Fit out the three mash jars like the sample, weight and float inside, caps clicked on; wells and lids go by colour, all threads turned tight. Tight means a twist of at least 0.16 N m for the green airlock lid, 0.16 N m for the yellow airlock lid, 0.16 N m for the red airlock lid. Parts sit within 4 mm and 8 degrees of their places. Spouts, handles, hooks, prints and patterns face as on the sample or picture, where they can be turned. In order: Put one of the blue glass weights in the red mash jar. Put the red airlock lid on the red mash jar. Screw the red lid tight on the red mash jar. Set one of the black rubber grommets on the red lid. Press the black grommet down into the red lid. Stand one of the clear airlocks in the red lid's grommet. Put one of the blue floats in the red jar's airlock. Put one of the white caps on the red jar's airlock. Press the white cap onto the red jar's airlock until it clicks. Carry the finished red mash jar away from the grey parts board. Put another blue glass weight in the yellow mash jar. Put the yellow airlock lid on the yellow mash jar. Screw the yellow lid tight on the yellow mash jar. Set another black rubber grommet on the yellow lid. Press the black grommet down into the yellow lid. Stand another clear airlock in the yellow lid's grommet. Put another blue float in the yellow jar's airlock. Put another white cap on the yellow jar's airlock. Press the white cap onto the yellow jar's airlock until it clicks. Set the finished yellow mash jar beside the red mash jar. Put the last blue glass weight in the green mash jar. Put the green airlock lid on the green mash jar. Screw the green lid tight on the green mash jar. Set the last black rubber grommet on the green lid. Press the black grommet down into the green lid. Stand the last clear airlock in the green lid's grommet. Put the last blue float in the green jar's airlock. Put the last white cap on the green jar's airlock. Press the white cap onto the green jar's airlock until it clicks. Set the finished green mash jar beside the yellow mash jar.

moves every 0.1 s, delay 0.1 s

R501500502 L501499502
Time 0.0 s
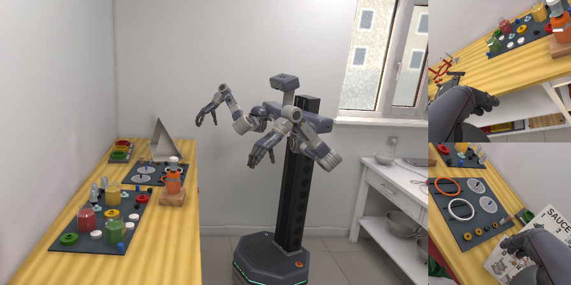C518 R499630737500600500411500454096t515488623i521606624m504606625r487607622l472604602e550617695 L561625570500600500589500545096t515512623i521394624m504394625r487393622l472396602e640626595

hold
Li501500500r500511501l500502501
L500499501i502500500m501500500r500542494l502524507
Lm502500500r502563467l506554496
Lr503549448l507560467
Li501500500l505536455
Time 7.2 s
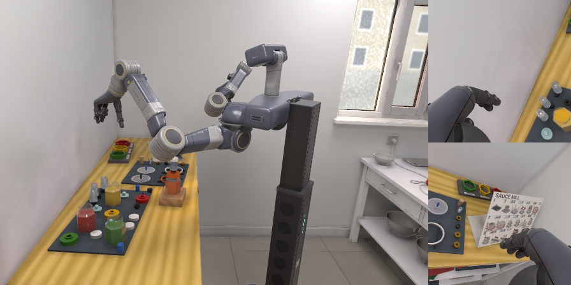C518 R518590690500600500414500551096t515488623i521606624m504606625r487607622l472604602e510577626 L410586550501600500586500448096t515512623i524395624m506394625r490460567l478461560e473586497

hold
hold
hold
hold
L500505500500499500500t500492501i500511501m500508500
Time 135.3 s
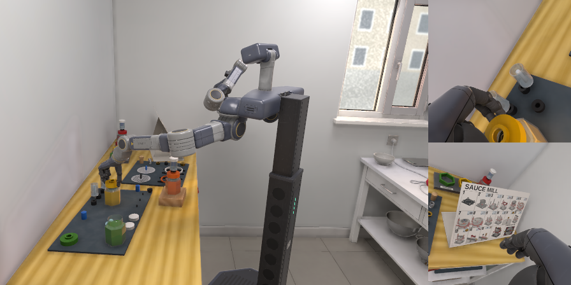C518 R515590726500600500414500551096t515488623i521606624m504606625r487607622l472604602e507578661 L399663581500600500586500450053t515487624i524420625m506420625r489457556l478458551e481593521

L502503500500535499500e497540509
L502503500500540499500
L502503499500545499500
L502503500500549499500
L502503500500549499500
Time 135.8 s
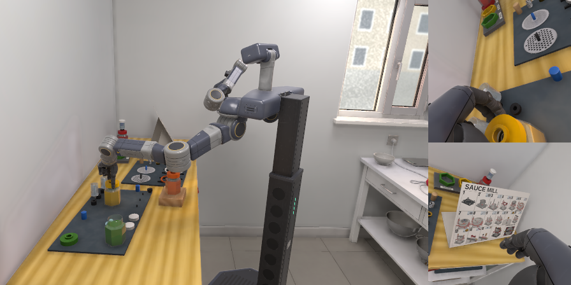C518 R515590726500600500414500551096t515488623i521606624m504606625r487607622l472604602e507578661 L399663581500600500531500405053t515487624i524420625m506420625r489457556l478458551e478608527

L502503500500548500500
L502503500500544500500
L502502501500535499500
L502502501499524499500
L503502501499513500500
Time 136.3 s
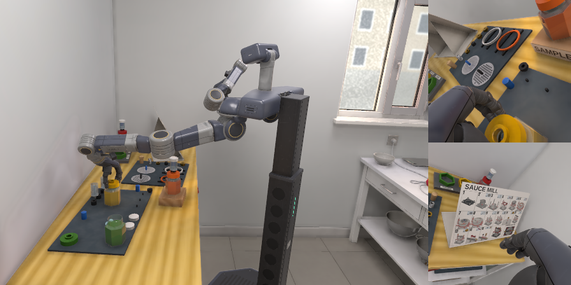C518 R515590726500600500414500551096t515488623i521606624m504606625r487607622l472604602e507578660 L399663581500600500458500409053t515487624i524420625m506420625r489457556l478458551e460605550

hold
hold
L502502500
hold
hold
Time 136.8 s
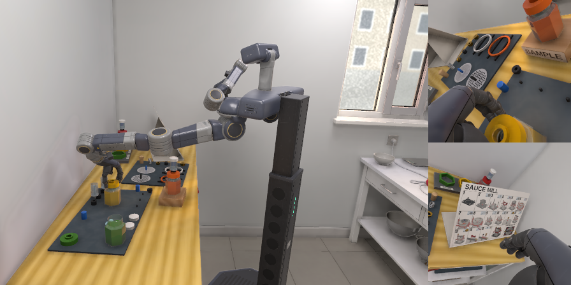C518 R515590726500600500414500551096t515488623i521606624m504606625r487607622l472604602e507578660 L399663581500600500451500413053t515487624i524420625m506420625r489457556l478458551e458604555

L502501500t501480497i499509499m500510498
L502500500t500495500i500502500m500502500
Lt500501500i500499500m500499500
L502500500500498500500t500502500i500498500m500498500
L502500500500490500500t500503500i500497500m500497500e505500485
L502499500500481500500t500505500i500495500m500495500r500500501l500500501
L503499500500468501500t500506500i500495500m500495500r500502503l501502503
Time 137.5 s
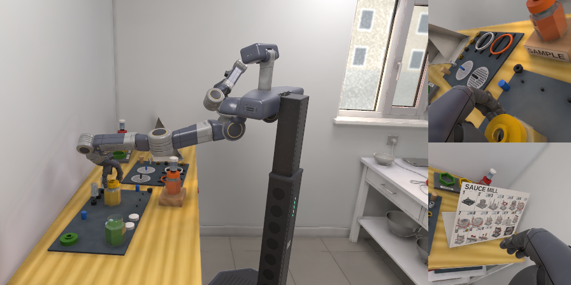C518 R515590726500600500414500551096t515488623i521606624m504606625r487607622l472604602e507578661 L399663581501600500457500410059t515491625i524417625m506417625r489457556l478458551e459604552

L502498500500458501500t500503500r500501503l501503504
L502498500501453501500r500502506l501502505e536509454
L502498501501451501500t500499500i499499500
L502499501500453500500r500500503l500500503
L501499501500456500500r500500502e523491477
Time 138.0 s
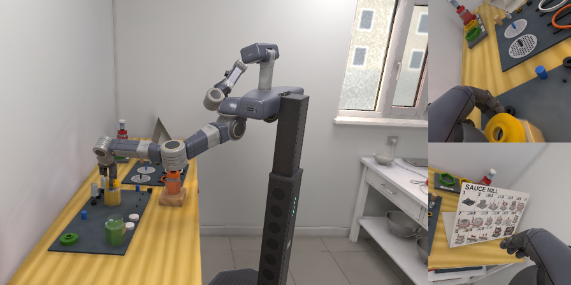C518 R515590725500600500414500551096t515488623i521606624m504606625r487607622l472604602e507577661 L399663581500600499531499405068t515495625i524412625m506413625r490460563l479461557e476608528

L501498501501460501500r500500502l500500502
L502498501501463501500
L501499501501465500500r500500502
L501499501500465500500
L501499501500465500500
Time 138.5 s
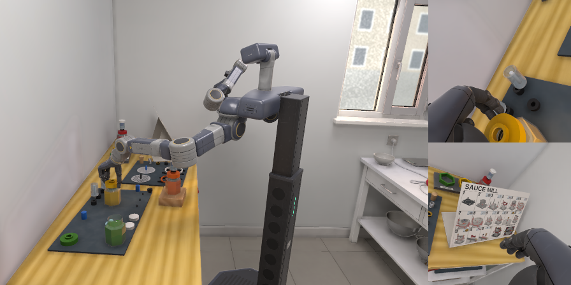C518 R515590726500600500414500551096t515488623i521606624m504606625r487607622l472604602e507577661 L400663581501600500587500450068t515494625i523412625m506413625r490460566l478461559e483601520

L501499501500465500500l501500500
L501498500500461501500
L501498500500454501500
L500498500500450501500e471507530
L500499501500450500500
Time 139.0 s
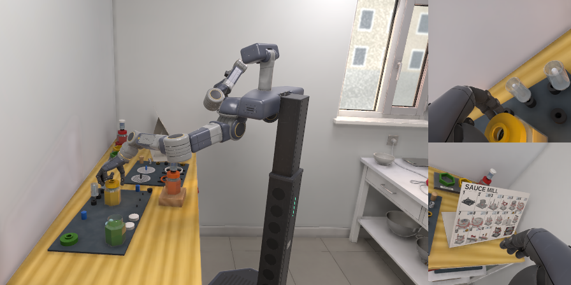C518 R515590726500600500414500551096t515488623i521606624m504606625r487607622l472604602e507578661 L400663581500600500598500519068t515494625i523412625m506413625r490460566l479461559e477600526

L501499501500450500500e470507539
L502500500500449500500
L502499500500449500500e475507544
L502500500500450499500
L502499501500450499500
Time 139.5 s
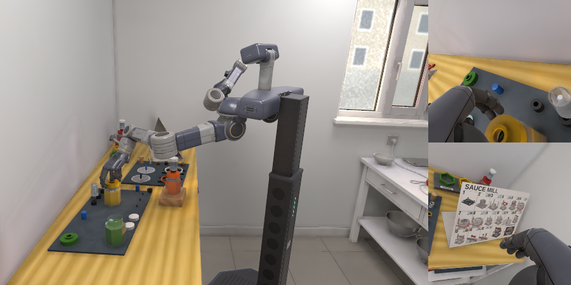C518 R515590726500600500414500551096t515488623i521606624m504606625r487607622l472604602e507578661 L399663581499600501542500591068t515494625i523412625m506413625r490460566l479461559e462603545

L503500501500451499500e485504545
L503500501500459500500
L502499500500470500500
L502499500500483500500
L502499500
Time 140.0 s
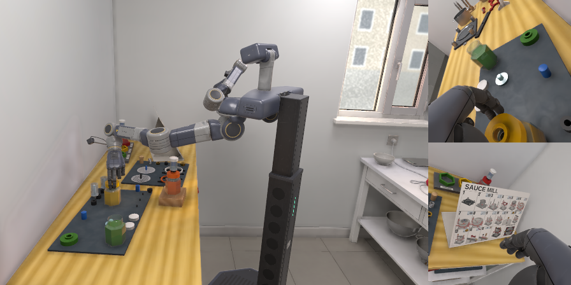C518 R515590726500600500414500551096t515488623i521606624m504606625r487607622l472604602e507578660 L399663581500600500465500594068t515494625i523412625m506413625r490460566l479461559e455606565

L502499500500499500500
hold
hold
hold
hold
hold
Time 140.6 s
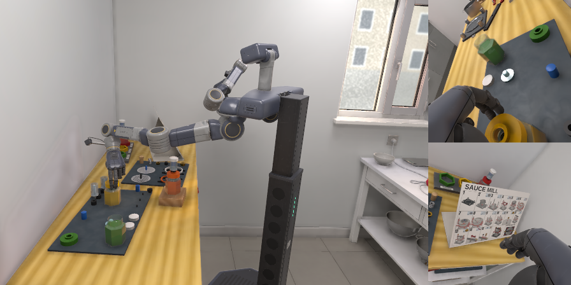C518 R515590726500600500414500551096t515488623i521606624m504606625r487607622l472604602e507577660 L399663581500600500459500591068t515494625i523412625m506413625r490460566l479461559e455606567

L501498499
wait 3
Lt500496500i500505500m500505500
hold
Lt500496500i500505500m500505500
Lt500496500i500505500m500505500
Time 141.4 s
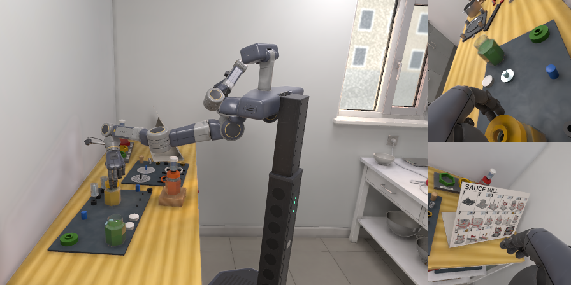C518 R515590726500600500414500551096t515488623i521606624m504606625r487607622l472604602e507578660 L399663581500600500459500591061t515492625i523416625m506416625r490460566l479461559e455606567

Lt500496500i500505500m500505500
Lt500501500i500505500m500499500
Lt500493500i500503500m500503500r500500499
Lt501481498i499507499m500508498r500500497l500500498
Lt502471495i499513498m500513497
Lt502471495i499514498m499513497r500500497l501500497
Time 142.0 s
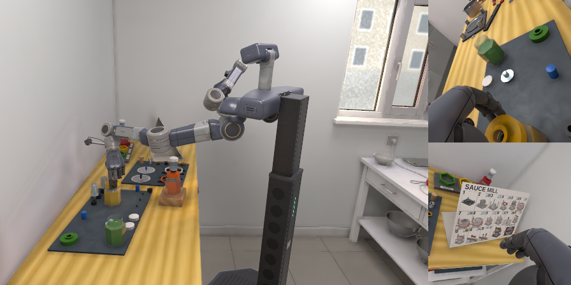C518 R515590726500600500414500551096t515488623i521606624m504606625r487607622l472604602e507578660 L399663581500600500459500591054t515488625i523420625m506420625r490460565l479461558e455606567

L502500500500501501500t502470494i499516498m499516497r500500497
L502502500500506500500r500500497l501499497
L502503500500511500500r500500497
L502504500500517500500r500500497l500500498
L502504500500524500500t500470493r500499497l500500498
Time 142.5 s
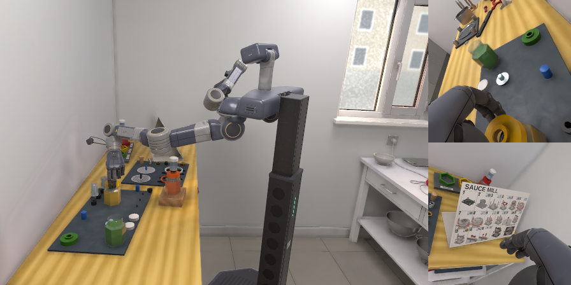C518 R515590726500600500414500551096t515488623i521606624m504606625r487607622l472604602e507577660 L399663581499600500470500595052t516488625i524421626m506421625r490460560l479460554e455606565

L501503500500535500500e507499473
L501503500500545500500
L502504500500549499500t501470494r500499498l500499499e515493460
L502504500500549499500e517491461
L502504500500549499500e521491460
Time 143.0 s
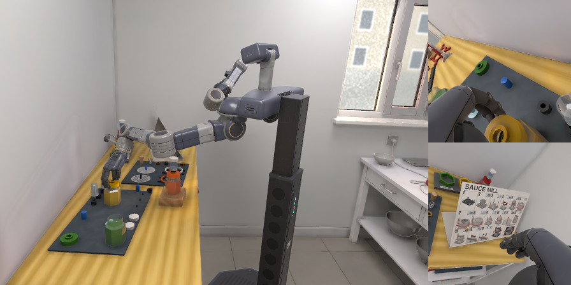C518 R515590726500600500414500551096t515488623i521606624m504606625r487607622l472604602e507578660 L399664581499600500533500594052t515488624i524421626m506421625r490459557l479460552e461604548

L502504500500550500500r500499499l500499499e525494460
L502504500500550500500e528496462
L503504500500549499500e529497466
L503504500500548499500e527497472
L502505500500547499500e522491478
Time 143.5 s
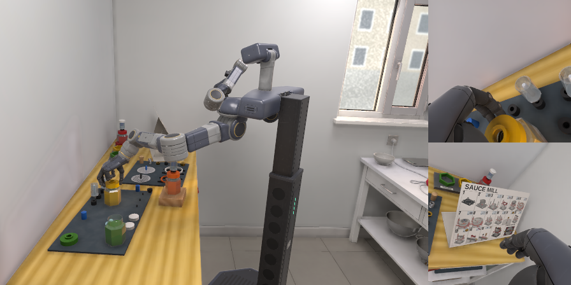C518 R515590726500600500414500551096t515488623i521606624m504606625r487607622l472604602e507578661 L399664581500600500597500523052t515488624i524421626m506421625r490457556l478458551e474600528

R501500500 L503505500501542499500e515487485
L503505499501536499500
L502505499500534500500
L501505499500533500500
L501505499500533499500
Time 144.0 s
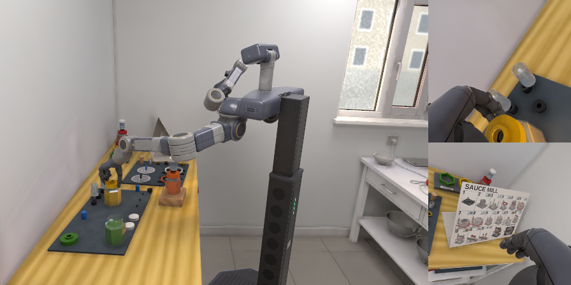C518 R515590726500600500414500551096t515488623i521606624m504606625r487607622l472604602e508578661 L399664581500600500588500453052t515488624i524421626m506421625r490457556l478458551e482597521

L501505499500535499500
L502505499500539499500
L502505499500543499500
L502506499499547499500
L502506500499549500500
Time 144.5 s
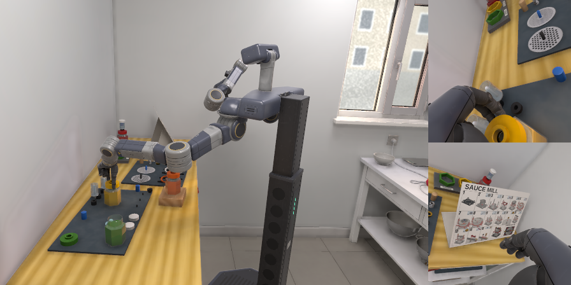C518 R515590726500600500414500551096t515488623i521606624m504606625r487607622l472604602e508578661 L399664581500600500537500407052t516488624i524421626m506421625r490457556l478458551e478608526

L501505500500547500500e462493545
L501506500500544499500e463488552
L501505500499537499500
L502505500499529499500t499470494m501514496
L502505500499518500500
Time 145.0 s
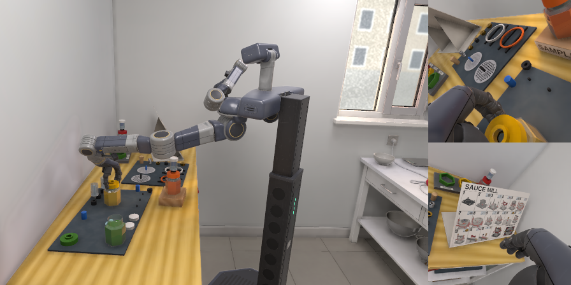C518 R515590726500600500414500551096t515488623i521606624m504606625r487607622l472604602e507578660 L399664581500600501461501408052t517488624i524421626m506421625r490457556l478458551e461605548

hold
hold
hold
L502503500t499473495i498513498m500513498
L502501500t500488499i499506499m500506499
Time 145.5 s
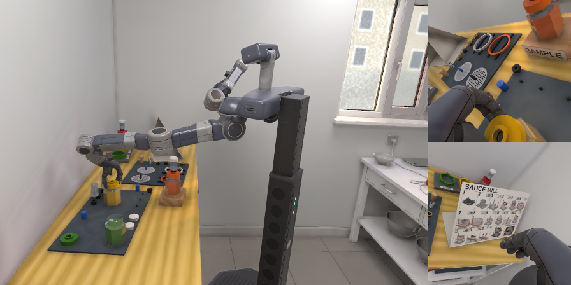C518 R515590725500600500414500551096t515488623i521606624m504606625r487607622l472604602e507578660 L399664581500600500452500412052t515488624i524421626m507421625r490457556l478458551e457603556

L502500500t501500500i500499500m499500500
L502498500t501502500i500498500m500499500
L502492500t501502500i500497500m500497500
L502486500t501503500i500496500m500497500
L503482500t500506500i500493500m500493500r500502502l500501501
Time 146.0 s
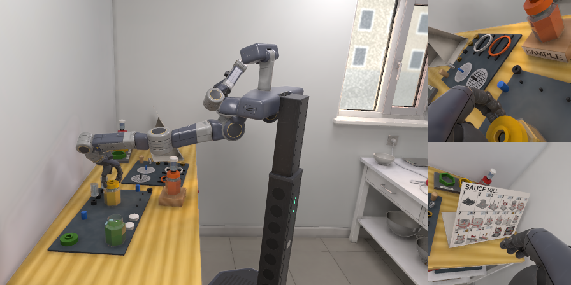C518 R515590726500600500414500551096t515488623i521606624m504606625r487607622l472604602e507578660 L399662581500600500452500412058t515491624i524418625m507418625r490457556l478458551e458603555

L503484500t500504500m500495500r500502506l501502505
L502490501t500501500i500497500l500501504
L502496501l500501503
Lr500500502l500500502
Lr500500502
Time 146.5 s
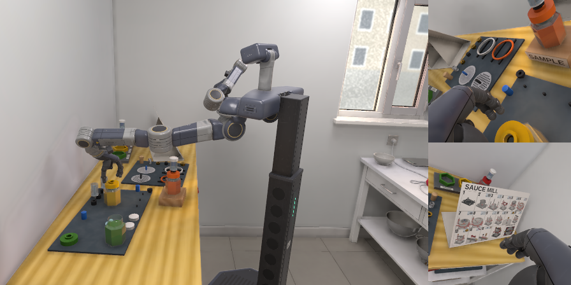C518 R515590726500600500414500551096t515488623i521606624m504606625r487607622l472604602e507577661 L399657581500600500452500412068t515495624i524412625m507412625r490460562l478460555e458600553

Lr500500502l501500502
Lr500500502
Lr500500502l500500502
L503499501r500500502
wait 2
Ll501501501
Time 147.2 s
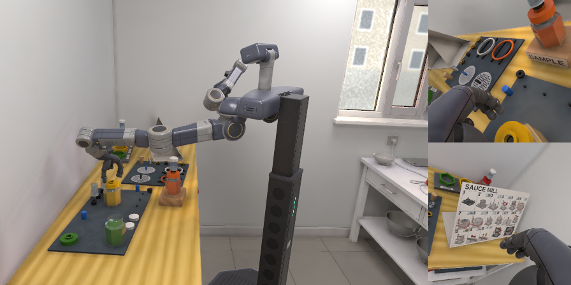C518 R515590726500600500414500551096t515488623i521606624m504606625r487607622l472604602e507578661 L399657581500600500452500412068t515495624i524412625m507412625r490460566l478460559e458601553

hold
L506498504500499500500t500491500i500508500m500508500
L513494509500497500500t500487500i500512500m500512500
L521494516500495500500t500488500i500512500m500512500e514503472
L529498523500492500500t499500500i500501500m499500500e518505468
L534505527500490500500t500493499i499504499m499503499r500500499l500500499
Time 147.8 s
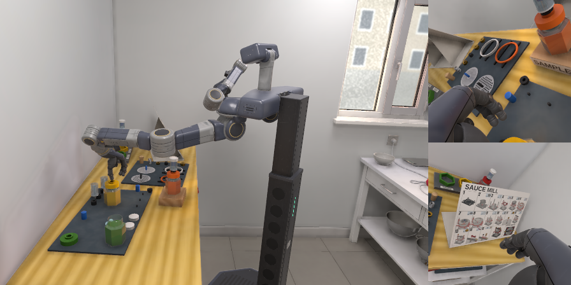C518 R515590726500600500414500551096t515488623i521606624m504606625r487607622l472604602e507577661 L405656586500600499457499410043t515483624i524424626m507424625r490460566l479461560e462602545

L536514530501489500500t500497500i500504500m500504500r499500500l500499500
L537523531501489500500t500496500m500504500l500499500
L536528530501489501500t500498500i500501500m500501500e519521485
L535529529501489501500t501486498i499507499m500506499r500500498l500500498e517518488
L534528528501489500500t500499500i500501500m500501500r501500500l500501500
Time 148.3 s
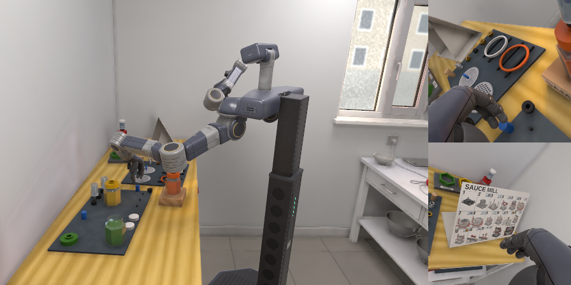C518 R515590726500600500414500551096t515488623i521606624m504606625r487607622l472604602e507577661 L424667602500600500476500403036t515478624i524428625m506427625r490460566l479460559e474611532

L531525525500490500500
L523518518500493500500m500498501r500500501
L515512512501496500500
Li500499500
L503501501
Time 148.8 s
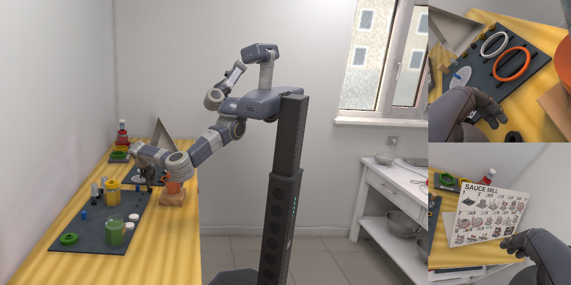C518 R515590726500600500414500551096t515488623i521606624m504606625r487607622l472604602e507578660 L436677612500600500490500401035t515478624i524429625m506428625r490460566l478461559e480619529

L501499500
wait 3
L500499500
hold
hold
L501506500
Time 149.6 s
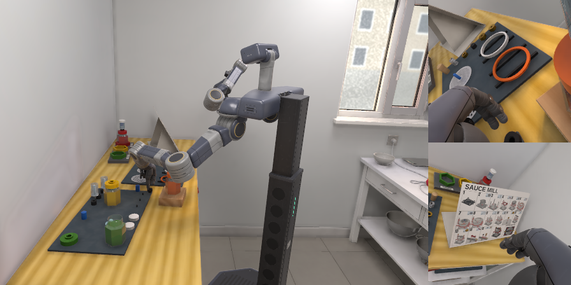C518 R515590726500600500414500551096t515488623i521606624m504606625r487607622l472604602e507578660 L435677612500600501489501401035t515478624i524428625m506428625r490460566l478461559e480619529

L501512500e499503503
L501514501
L501512500
L502507500
hold
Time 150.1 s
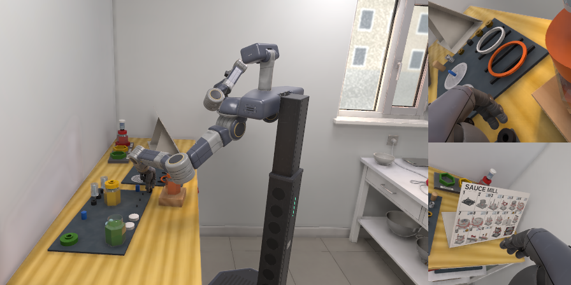C518 R515590726500600500414500551096t515488623i521606624m504606625r487607622l472604602e507578660 L435683612500600501489501401035t515478624i524428625m506428625r490460566l478461559e480621530

hold
hold
Lt500496500i500505500m500505500
hold
Lt500496500i500505500m500505500
Lt500496500i500505500m500505500
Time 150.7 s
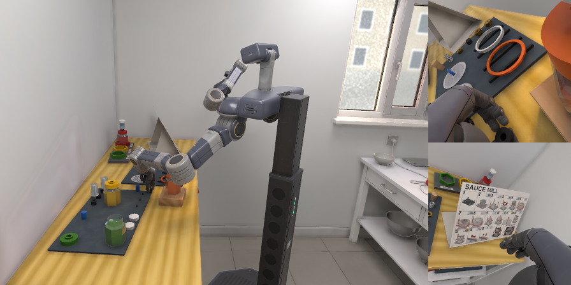C518 R515590726500600500414500551096t515488623i521606624m504606625r487607622l472604602e507578660 L435683612500600501489501401027t515475624i524433625m506432625r490460566l478461559e481622530

Li500505500m500505500
Lt500497500i500505500m500505500
Lt500499500i500501500m500501500
Lt501492498i499503499m500503498r500500499l501499499
Lt501484496i499506498m500506497r500500497l501500497
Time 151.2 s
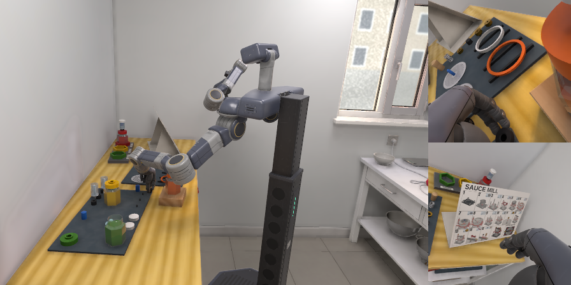C518 R515590726500600500414500551096t515488623i521606624m504606625r487607622l472604602e507578660 L435683612500600501489501401021t515473625i524437626m506437626r490460566l478461559e480622530

Lt502481494i499508497m500508496l501500497
L500496499500499500500t501483495i499508497r500500497
L497488497500497500500t502484495i498510497m499509497r500500497l501500497
L490481491499494500500
L481477484499489500500r500500497l500500498
